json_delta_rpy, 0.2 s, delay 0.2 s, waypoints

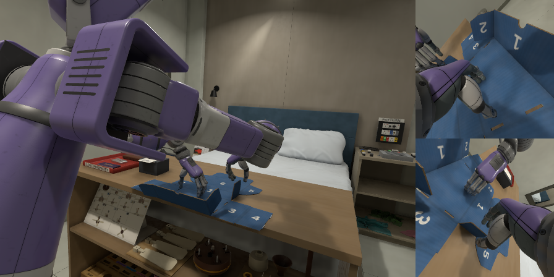R 669 -141 891, 31 -9 -95, 5 100 -8, 37, tips 15 21 124, 21 72 126, 4 72 125, -12 92 119. L 585 41 824, 13 14 -98, 1 99 14, 78, tips 15 0 124, 21 -93 125, 4 -93 126, -12 -94 122. Base. Camera -211 -473 1192, 86 48 -15, 49 -87 6

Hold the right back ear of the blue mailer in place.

{"right": {"position": {"x": 1.7, "y": 1.0, "z": -28.0}, "rotation": {"roll": 0.0, "pitch": 0.1, "yaw": 0.0}, "thumb": {"thumb_x": 0.2, "thumb_y": 1.4, "thumb_z": 0.2}, "index": {"index_x": 0.2, "index_y": 0.3, "index_z": 0.1}, "middle": {"middle_x": 0.0, "middle_y": -0.6, "middle_z": -0.5}, "ring": {"ring_x": 0.0, "ring_y": 6.3, "ring_z": 1.5}}, "left": {"position": {"x": -2.6, "y": 7.1, "z": -18.6}, "rotation": {"roll": 3.7, "pitch": 0.6, "yaw": 0.3}, "grip": 0.79, "thumb": {"thumb_x": 0.1, "thumb_y": -1.0, "thumb_z": -0.1}, "index": {"index_x": 2.9, "index_y": 4.8, "index_z": 1.8}, "middle": {"middle_x": 0.0, "middle_y": -1.2, "middle_z": -0.1}, "ring": {"ring_x": -0.1, "ring_y": -0.5, "ring_z": 0.0}}, "base": {"forward": -0.5, "left": 0.2, "turn_left": 0.0}}
